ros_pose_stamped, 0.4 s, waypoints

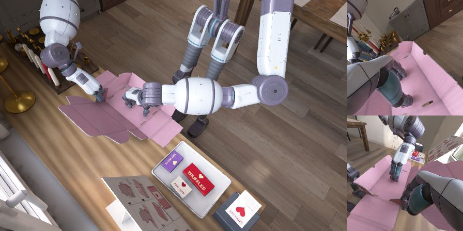R 642 -119 830, -28 -6 -96, 1 100 -7, 1, tips 22 45 153, 30 63 154, 6 69 154. L 552 40 783, 0 0 -100, -6 100 0, 62, tips 22 -17 154, 30 -100 155, 6 -99 155. Camera 956 562 1720, -44 -34 -83, -68 73 6
right_pose: {position: {x: 0.6418, y: -0.1186, z: 0.8296}, orientation: {x: -0.011, y: -0.989, z: 0.032, w: 0.142}}
right_gripper: {position: 0.0008}
right_thumb: {thumb_x: 0.0216, thumb_y: 0.0450, thumb_z: 0.1527}
right_index: {index_x: 0.0301, index_y: 0.0630, index_z: 0.1541}
right_middle: {middle_x: 0.0063, middle_y: 0.0694, middle_z: 0.1543}
left_pose: {position: {x: 0.5522, y: 0.0398, z: 0.7832}, orientation: {x: 0.029, y: -1.000, z: 0.001, w: 0.001}}
left_gripper: {position: 0.0621}
left_thumb: {thumb_x: 0.0216, thumb_y: -0.0168, thumb_z: 0.1536}
left_index: {index_x: 0.0299, index_y: -0.0996, index_z: 0.1550}
left_middle: {middle_x: 0.0060, middle_y: -0.0990, middle_z: 0.1548}

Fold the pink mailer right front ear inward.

right_pose: {position: {x: 0.6281, y: -0.1105, z: 0.8296}, orientation: {x: -0.054, y: -0.996, z: 0.057, w: 0.039}}
right_gripper: {position: 0.0000}
right_thumb: {thumb_x: 0.0226, thumb_y: 0.0531, thumb_z: 0.1505}
right_index: {index_x: 0.0297, index_y: 0.0580, index_z: 0.1522}
right_middle: {middle_x: 0.0065, middle_y: 0.0654, middle_z: 0.1525}
left_pose: {position: {x: 0.5507, y: 0.0416, z: 0.7715}, orientation: {x: 0.030, y: -1.000, z: 0.002, w: 0.003}}
left_gripper: {position: 0.0591}
left_thumb: {thumb_x: 0.0206, thumb_y: -0.0198, thumb_z: 0.1526}
left_index: {index_x: 0.0300, index_y: -0.0996, index_z: 0.1540}
left_middle: {middle_x: 0.0060, middle_y: -0.0996, middle_z: 0.1553}
